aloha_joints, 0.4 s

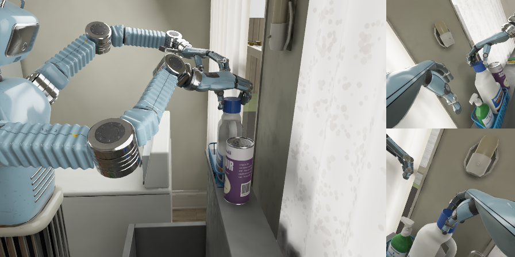R joints 83 30 -48 88 -144 66 -114, 647 110 265, 24 32 -91, 93 19 31, 55, tips 17 56 128, 25 128 127, 7 127 128, -11 120 122, -28 124 106. L joints 124 78 -140 62 -163 -54 -70, 609 325 298, 13 -35 -93, -78 54 -31, 84, tips 16 -38 127, 25 -139 127, 6 -140 127, -11 -139 122, -28 -142 106. Torso joints 674. Camera 468 -804 518, 6 93 -35, 100 -7 1
[2.156, 1.366, -2.447, 1.087, -2.838, -0.942, -1.215, 0.78, 0.016, -0.038, 0.127, 0.025, -0.139, 0.127, 0.006, -0.140, 0.127, -0.011, -0.139, 0.122, -0.028, -0.142, 0.106, 1.447, 0.525, -0.842, 1.538, -2.516, 1.156, -1.993, 0.51, 0.017, 0.056, 0.128, 0.025, 0.128, 0.127, 0.007, 0.127, 0.128, -0.011, 0.120, 0.122, -0.028, 0.124, 0.106, 0.674]

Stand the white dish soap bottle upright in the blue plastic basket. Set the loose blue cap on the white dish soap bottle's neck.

[2.145, 1.369, -2.443, 1.095, -2.833, -0.935, -1.227, 0.78, 0.016, -0.038, 0.127, 0.025, -0.140, 0.127, 0.006, -0.141, 0.127, -0.011, -0.140, 0.122, -0.028, -0.142, 0.106, 1.563, 0.423, -0.990, 1.496, -2.682, 1.433, -1.663, 0.37, 0.018, 0.068, 0.127, 0.023, 0.113, 0.127, 0.007, 0.118, 0.127, -0.011, 0.120, 0.122, -0.028, 0.124, 0.107, 0.679]
